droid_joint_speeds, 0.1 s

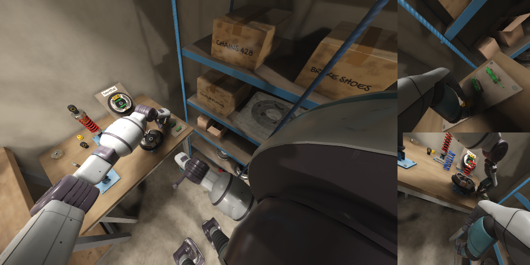R joints -10 13 -18 131 -14 -71 29, 395 -132 766, 1 0 -100, 99 -10 1, 19, tips 21 30 153, 23 85 155, 9 54 93. L joints 65 7 -72 65 48 -44 -18, 756 -202 770, 22 7 -97, -36 93 -1, 7, tips 21 -39 154, 24 -78 155, 8 -55 93. Torso joints 539. Base. Camera 124 -43 1507, 46 -34 -82, -59 -81 0

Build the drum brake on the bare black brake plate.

[0.00, 0.00, 0.00, 0.00, 0.00, 0.00, 0.00, 0.84, 0.000, 0.000, 0.000, 0.000, 0.000, 0.000, 0.000, 0.000, 0.000, 0.00, 0.00, 0.00, 0.01, 0.00, 0.00, 0.01, 1.00, 0.000, 0.000, 0.000, 0.001, 0.011, -0.004, 0.000, 0.000, 0.000, 0.000, 0.000, 0.000, 0.00]
